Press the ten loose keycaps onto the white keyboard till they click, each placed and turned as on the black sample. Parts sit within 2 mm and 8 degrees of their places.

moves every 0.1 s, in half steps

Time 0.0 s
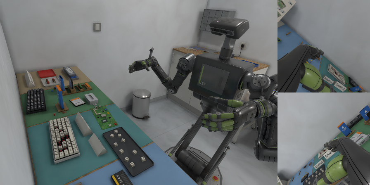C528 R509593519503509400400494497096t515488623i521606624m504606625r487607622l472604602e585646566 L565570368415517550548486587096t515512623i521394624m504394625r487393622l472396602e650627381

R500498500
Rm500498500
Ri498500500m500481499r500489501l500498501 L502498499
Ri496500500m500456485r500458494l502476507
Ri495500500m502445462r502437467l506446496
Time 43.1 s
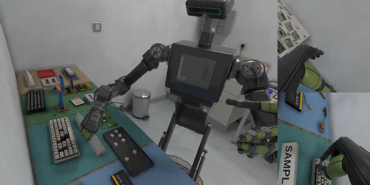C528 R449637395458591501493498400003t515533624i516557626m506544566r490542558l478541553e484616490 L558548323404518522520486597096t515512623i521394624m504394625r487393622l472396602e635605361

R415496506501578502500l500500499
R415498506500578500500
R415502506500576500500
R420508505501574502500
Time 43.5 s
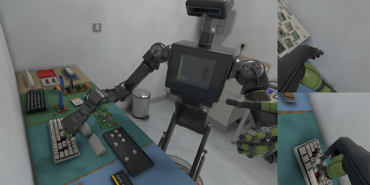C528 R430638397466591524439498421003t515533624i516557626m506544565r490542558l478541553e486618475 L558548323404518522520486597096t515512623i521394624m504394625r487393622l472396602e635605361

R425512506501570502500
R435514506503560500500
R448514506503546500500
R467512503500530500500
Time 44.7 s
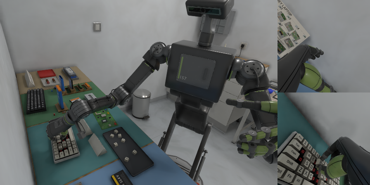C528 R417645400481590538410500456003t515533625i516558626m506544567r490542560l478541554e486614457 L558548323404518522520486597096t515512623i521394624m504394625r487393622l472396602e635605361

R501508502
R501502502
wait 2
R501500502t500503499i500497499
Rt500501500i500499500
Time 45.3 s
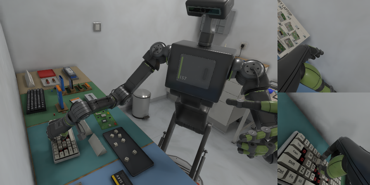C528 R417646400480590538410499455004t515533625i516558626m506544567r490542560l478541554e486614458 L558548323404518522520486597096t515512623i521394624m504394625r487393622l472396602e635605361

Rt500498500i500502500
R501496502t500496500i500504500
R501492502t500490500i499513499m500500502r500499501l500499501
R502488503502500499500m500499503r500498503l500499503
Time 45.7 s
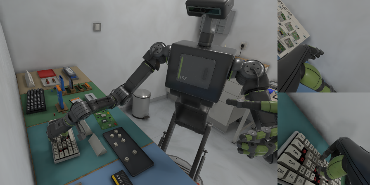C528 R417646400481590538410499455011t515528625i516563626m506544568r490542560l478540555e486614457 L558548323404518522520486597096t515512623i521394624m504394625r487393622l472396602e635605361

R511490507502498493500t500496500i499507500m500499505r500498503l500499504
R520492509506496488500i499501500r500499503l501499503
R523492513509494485500l501500502
R520492509507494487500m500500502r500500502
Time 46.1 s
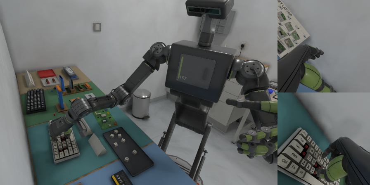C528 R421644401486590541412508453018t515524625i515570626m506543572r490540564l479539559e486614458 L558548323404518522520486597096t515512623i521394624m504394625r487393622l472396602e635605361

R513494507504496492500l500500501
Rr500500502
hold
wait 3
R500500503
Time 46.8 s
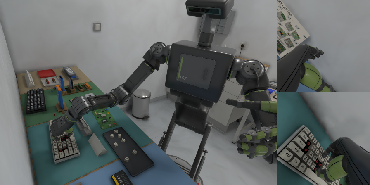C528 R422644402489590543413512452018t515524625i515570626m506543574r490540566l478539560e486613458 L558548323404518522520486597096t515512623i521394624m504394625r487393622l472396602e635605361

hold
hold
hold
R501506502
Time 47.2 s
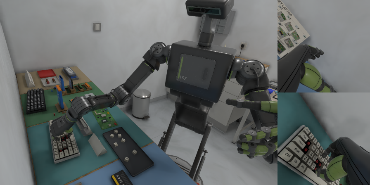C528 R422644402489590543413512452018t515524625i515570626m506543574r490540566l478539560e486613458 L558548323404518522520486597096t515512623i521394624m504394625r487393622l472396602e635605361

R500514503
R500516503
R501520504
R499530506i501501500
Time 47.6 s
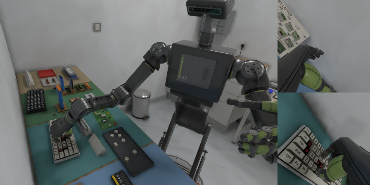C528 R421646402487590542413510451016t515524625i515567625m506543574r490540566l478539560e486614458 L558548323404517522520486597096t515512623i521394624m504394625r487393622l472396602e635605361

R501536507
R503536508i500504501
hold
Ri500507503
Ri500508503
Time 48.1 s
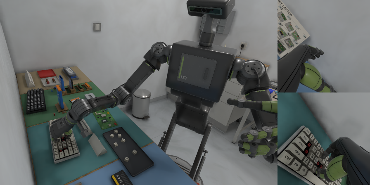C528 R421646402486590541413508451015t515524625i515565624m506543574r490540566l478539560e486614458 L559548323404517522520486597096t515512623i521394624m504394625r487393622l472396602e635605361

R507530509i500509503
R508506507i500510503
R511480504504498492500i501510502
R524472498502484496500i501508501
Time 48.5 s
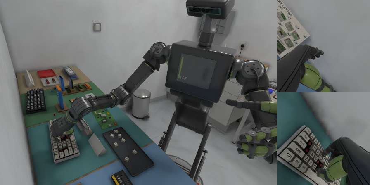C528 R423644402487590542414511450020t515524625i516574627m506543574r490540566l478539560e486614458 L557548323404518522520486597096t515512623i521394624m504394625r487393622l472396602e635606361

R545470495500466500500i500500499
R569476494498448501500i499495499
R584480490497436502500
R590488487497430502500
